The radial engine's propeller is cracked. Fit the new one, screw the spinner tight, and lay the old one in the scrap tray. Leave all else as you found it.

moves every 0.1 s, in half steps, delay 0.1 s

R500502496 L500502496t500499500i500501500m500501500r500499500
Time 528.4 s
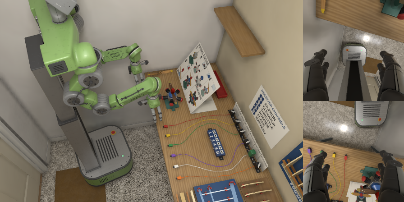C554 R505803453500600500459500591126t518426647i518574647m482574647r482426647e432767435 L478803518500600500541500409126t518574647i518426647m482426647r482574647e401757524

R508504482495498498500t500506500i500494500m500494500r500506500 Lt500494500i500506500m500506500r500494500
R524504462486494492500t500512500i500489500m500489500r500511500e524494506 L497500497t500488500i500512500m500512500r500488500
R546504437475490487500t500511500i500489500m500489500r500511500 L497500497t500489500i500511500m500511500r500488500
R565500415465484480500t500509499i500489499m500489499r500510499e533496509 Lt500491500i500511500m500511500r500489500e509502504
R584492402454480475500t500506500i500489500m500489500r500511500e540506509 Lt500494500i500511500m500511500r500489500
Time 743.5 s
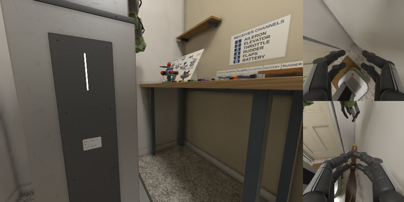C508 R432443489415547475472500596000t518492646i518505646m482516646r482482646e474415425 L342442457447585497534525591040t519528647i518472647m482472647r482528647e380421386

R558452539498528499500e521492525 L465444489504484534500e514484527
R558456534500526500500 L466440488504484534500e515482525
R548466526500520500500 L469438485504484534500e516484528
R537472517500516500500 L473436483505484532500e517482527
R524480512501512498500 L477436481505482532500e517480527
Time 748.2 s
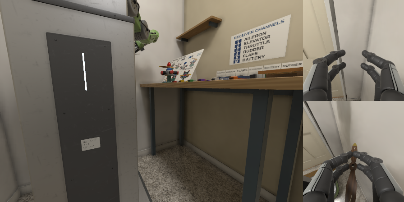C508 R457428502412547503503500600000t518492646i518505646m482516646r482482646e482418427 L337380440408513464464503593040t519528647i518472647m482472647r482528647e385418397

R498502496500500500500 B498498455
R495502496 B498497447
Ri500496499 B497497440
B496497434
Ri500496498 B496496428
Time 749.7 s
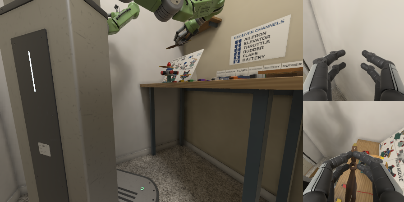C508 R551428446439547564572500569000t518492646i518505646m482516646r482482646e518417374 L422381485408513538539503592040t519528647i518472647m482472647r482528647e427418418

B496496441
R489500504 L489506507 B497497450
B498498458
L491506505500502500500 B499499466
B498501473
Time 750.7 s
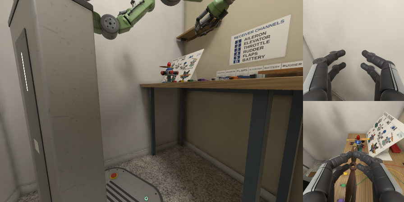C508 R569427415456547577587500550000t518492646i518505646m482516646r482482646e519416351 L453380483420513559560502580040t519528647i518472647m482472647r482528647e443418416

B529486500
B537483501
R495504519 B544481501
R491502518 B549479501
B553477501
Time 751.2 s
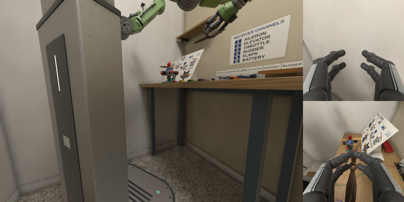C508 R590428428455547576586500551000t518492646i518505646m482516646r482482646e540417365 L473380496420513559560503580040t519528647i518472647m482472647r482528647e464418430

B554477501
B555476500
B554475500
R501500498 B553476501
B551477501
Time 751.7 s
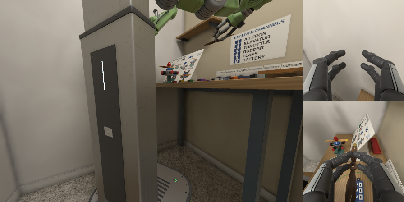C508 R611427442456547576586499551000t518492646i518505646m482516646r482482646e563417378 L494380510420513559559502580040t519528647i518472647m482472647r482528647e487417444

R521510506 B548478500
B543480500
B537483500
L481496492 B529487500
B521491500
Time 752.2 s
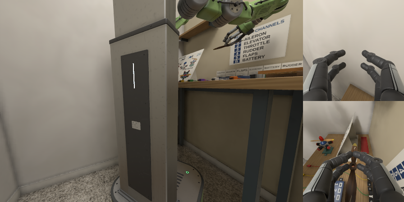C508 R637429457455547576586501551000t518492646i518505646m482516646r482482646e588417393 L520381524420512559559503580040t519528647i518472647m482472647r482528647e511417458

Ri500497499 B512495500
R496498499 B505498500
hold
hold
hold
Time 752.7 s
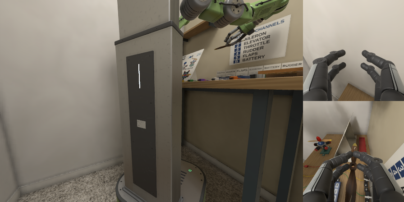C508 R639428459455547576586500551000t518492646i518505646m482516646r482482646e594417396 L522380526420513559559503580040t519528647i518472647m482472647r482528647e516417462

hold
hold
hold
hold
hold
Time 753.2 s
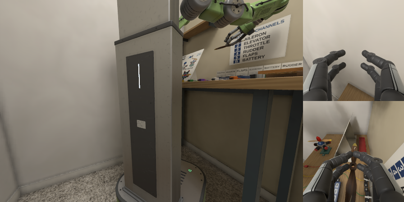C508 R639428459455547576586500551000t518492646i518505646m482516646r482482646e594417396 L523380527420513559559503580040t519528647i518472647m482472647r482528647e516417462

hold
hold
hold
hold
Ri500496498
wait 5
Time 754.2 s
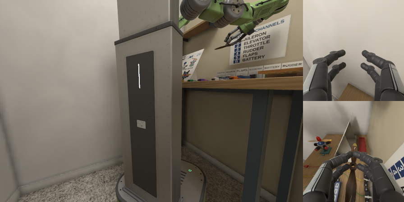C508 R639428459455547576586500551000t518492646i518505646m482516646r482482646e594417396 L523380527420513559559503580040t519528647i518472647m482472647r482528647e516417462

hold
hold
hold
hold
hold
hold
hold
hold
hold
hold
Ri500497499
hold
hold
hold
hold
hold
hold
hold
hold
hold
hold
hold
hold
hold
hold
hold
hold
Ri500496498
hold
hold
hold
hold
hold
hold
hold
hold
hold
hold
hold
hold
hold
hold
hold
hold
hold
hold
hold
hold
Ri500497499
hold
hold
hold
hold
hold
hold
hold
hold
hold
hold
hold
hold
hold
hold
hold
hold
hold
hold
hold
Ri500496498
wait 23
Ri500497499
R497500503
R499508514500502500500
R500516528
R502528545500504500500
R503536559500506500500
R503542569501508498500
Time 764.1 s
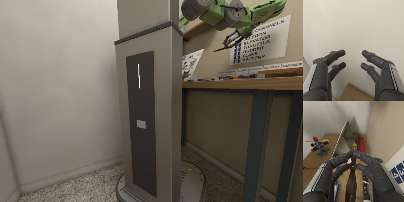C508 R640432465456547577587501550000t518492646i518505646m482516646r482482646e595421398 L523380527420513559559503580040t519528647i518472647m482472647r482528647e516417462

R499544574501508498500
R492544576
R485542575500506500500
R479542576500506500500
R474542574501506498500
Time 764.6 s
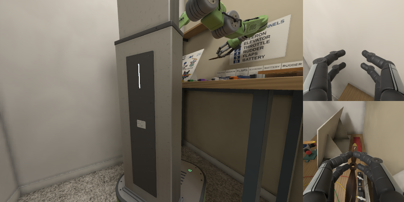C508 R640444485459547579589501545000t518492646i518505646m482516646r482482646e596428404 L523380527420513559559503580040t519528647i518472647m482472647r482528647e516417462

R471540574500506497500
R466538573
R465538575501504498500
R466538573
R467536569500504500500
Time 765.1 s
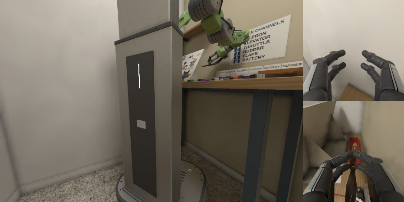C508 R632456507463547580591500542000t518492646i518505646m482516646r482482646e593433411 L523380527420513559559503580040t519528647i518472647m482472647r482528647e516417462

R468534564
R470534563
R471532561
R471532561i500496498
R469532560
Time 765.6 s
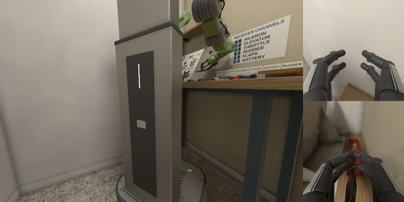C508 R625464522463547580591501541000t518492646i518505646m482516646r482482646e593434417 L523380527420513559559503580040t519528647i518472647m482472647r482528647e516417462

R469532560
R472530557
R475528549
R478524539
R481520533
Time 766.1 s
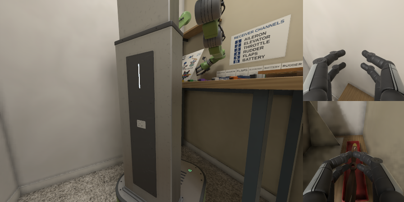C508 R618473538464547580591501541000t518492646i518505646m482516646r482482646e595433427 L523380527420513559559503580040t519528647i518472647m482472647r482528647e516417462

R484518529
R487514523
R490510515
R492506509
R495502503
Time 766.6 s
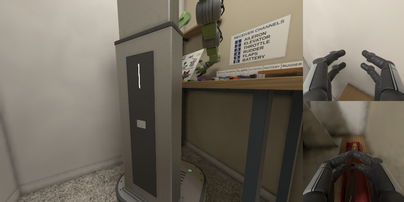C508 R615478546464547580591500541000t518492646i518505646m482516646r482482646e595431433 L522380527420513559559503580040t519528647i518472647m482472647r482528647e516417462

R497500500
hold
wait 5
R500500497
hold
R500500497
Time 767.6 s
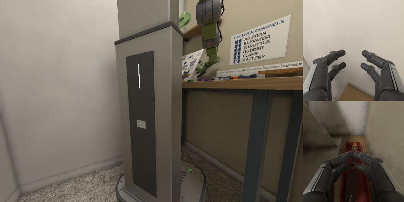C508 R615478546464547581591500541000t518492646i518505646m482516646r482482646e595431433 L522380527420513559559503580040t519528647i518472647m482472647r482528647e516417462

hold
hold
hold
hold
hold
hold
Ri500497499
hold
hold
hold
hold
hold
hold
hold
hold
hold
hold
hold
hold
hold
hold
hold
hold
hold
hold
hold
hold
hold
hold
Ri500496499
hold
Ri500496498
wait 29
Ri500497499
hold
hold
hold
hold
hold
hold
hold
hold
hold
hold
hold
hold
hold
hold
Ri500496498
hold
hold
hold
hold
hold
hold
hold
hold
hold
hold
hold
hold
hold
hold
Ri500497499
hold
hold
hold
hold
hold
hold
hold
hold
hold
hold
hold
hold
hold
hold
Ri500496498
hold
hold
hold
hold
hold
hold
hold
hold
hold
hold
hold
hold
hold
hold
hold
Ri500497499
hold
hold
hold
R498504496500502500500
R498510496500504500500
R498512496
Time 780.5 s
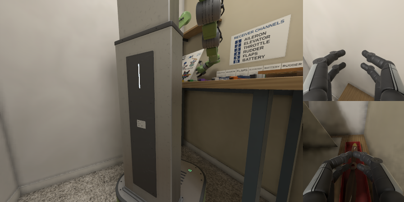C508 R615479546464547581592501540000t518492646i518505646m482516646r482482646e595432433 L522380527420513559559503580040t519528647i518472647m482472647r482528647e516417462

R500510497501502498500
R500510497
R498508499
R498504499
Rm500496499
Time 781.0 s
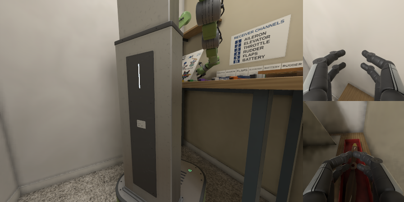C508 R615482545466547581592500539000t518492646i518505646m482516646r482482646e595433432 L522380527420513559559503580040t519528647i518472647m482472647r482528647e516417462

Rt500498499i500502499m500498499r500503499
Rt500490500i500511500m500502500r500501500
Rt500485500i500517500m500504500r500498500
Rt500488501i500515501m500504500
hold
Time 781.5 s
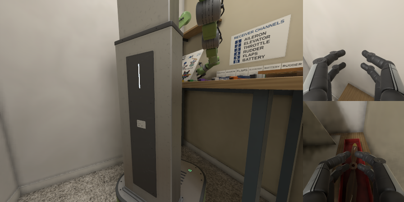C508 R615483545466547581592500539020t518481646i518517646m482518646r482481646e595433432 L522380527420513559559503580040t519528647i518472647m482472647r482528647e516417462

Rt500499500i500503500
Rt500501500
Ri500499500
hold
R498494499
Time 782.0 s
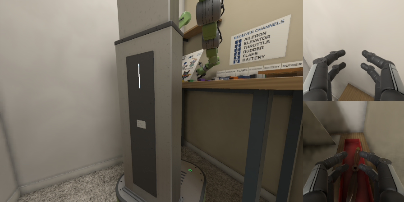C508 R615483546466547581592500539027t518478646i518522646m482520646r482480646e595433432 L522380527420513559559503580040t519528647i518472647m482472647r482528647e516417462

R498480499
R498468496t500501500i500499500
R502462488
R508458478
R517456457
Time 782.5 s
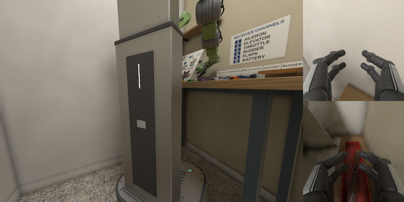C508 R615477545466547581592500539025t518479646i518521646m482520646r482480646e594432431 L522380527420513559559503580040t519528647i518472647m482472647r482528647e516417462

R525456438500498503500
R529456426
R531454424e500508459
R531454424500496500500e502506463
R532454423
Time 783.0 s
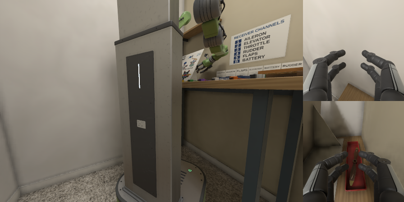C508 R622466529465547581592501539025t518480646i518520646m482520646r482480646e592434420 L522380527420513559559503580040t519528647i518472647m482472647r482528647e516417462

R532456423
R530458421502496501500
R530456421
R530456421500496500500
R531460424
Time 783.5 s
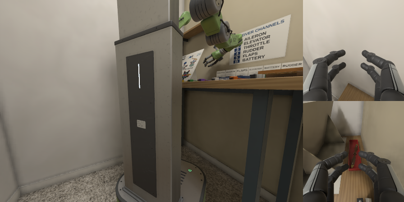C508 R630454509464546581591500541025t518480646i518520646m482520646r482480646e592433411 L523380527420513559559503580040t519528647i518472647m482472647r482528647e516417462

R526464433
R519472451
R511482468499496502500
R504492485
hold
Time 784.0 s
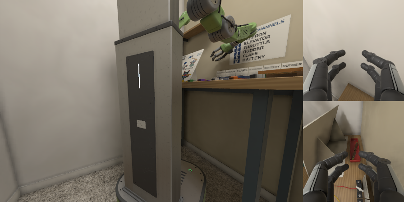C508 R637446493462546580590501543025t518480646i518520646m482520646r482480646e594430406 L523380527420513559559503580040t519528647i518472647m482472647r482528647e516417462

R497498500
hold
hold
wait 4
R496498499
hold
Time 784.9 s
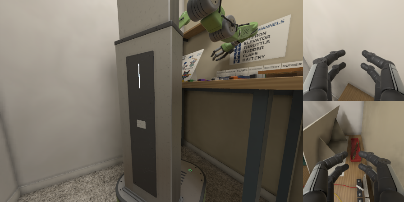C508 R637446493461546580590501543025t518480646i518520646m482520646r482480646e595430406 L523380527420513559559503580040t519528647i518472647m482472647r482528647e516417462

hold
hold
hold
hold
hold
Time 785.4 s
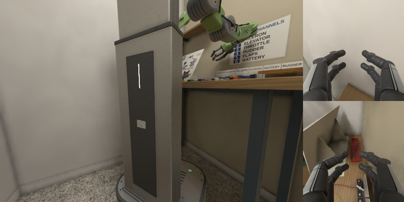C508 R637446493461546580590501543025t518480646i518520646m482520646r482480646e594430406 L523380527420513559559503580040t519528647i518472647m482472647r482528647e516417462

hold
hold
hold
hold
hold
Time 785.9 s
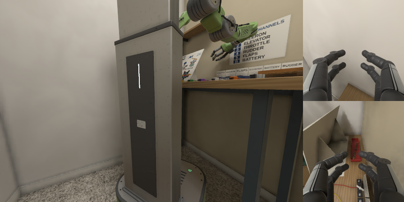C508 R637446493461546580590501543025t518480646i518520646m482520646r482480646e594430406 L523380527420513559559503580040t519528647i518472647m482472647r482528647e516417462

done
